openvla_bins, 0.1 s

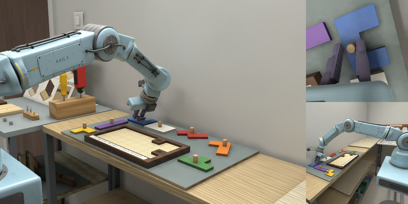R -47 49 1374, -32 71 63, 82 -12 56, 23. Base. Camera 413, 1 -97 -23

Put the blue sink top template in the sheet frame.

128 130 128 128 128 128 81 128 128 128
